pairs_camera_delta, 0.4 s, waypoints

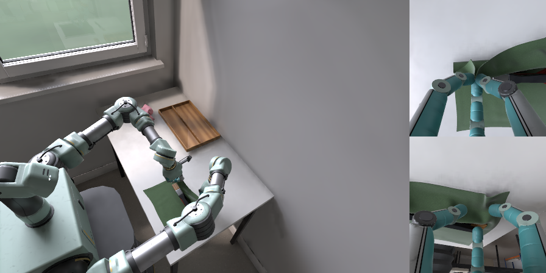R 1 321 1032, -27 83 48, 53 54 -65, 38, tips 0 -27 146, 23 14 147, -23 13 146. L -134 208 1078, 10 57 82, 88 34 -34, 0, tips 0 4 148, 9 -8 147, -5 -5 148. Base. Camera 1788, 11 -67 -73

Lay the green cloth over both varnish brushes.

R: position x=-1 y=+13 z=+14 rotation rx=+0.0 ry=+0.1 rz=-0.1 grip=+1 index index_x=+0 index_y=+0 index_z=+0 middle middle_x=+0 middle_y=+0 middle_z=+0 | L: position x=+1 y=+0 z=+0 rotation rx=+0.0 ry=+0.1 rz=+0.0 thumb thumb_x=+0 thumb_y=-9 thumb_z=-4 index index_x=-8 index_y=+7 index_z=-5 middle middle_x=+9 middle_y=+6 middle_z=-6 | base forward=+0 left=+0 turn_left=+0.0
